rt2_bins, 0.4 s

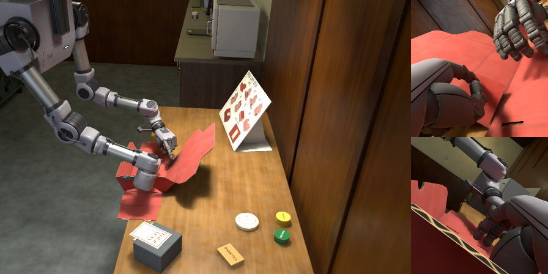R 425 -4 812, -14 57 -81, -11 80 58, 51, tips 11 15 121, 23 80 126, 5 80 125, -14 81 122, -35 81 109. L 475 133 804, 34 -37 -87, -59 63 -50, 0, tips 33 -78 95, 27 -112 120, 5 -40 64, -11 -37 58, -27 -36 55. Base. Camera 878 -1340 1763, -14 86 -49, 98 18 5

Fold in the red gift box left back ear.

0 128 128 128 128 128 128 90 132 127 128 128 128 128 128 128 128 128 128 128 128 128 128 128 128 128 128 128 128 255 128 128 128 128 129 128 128 128 128 128 128 128 128 128 128 128 128 128
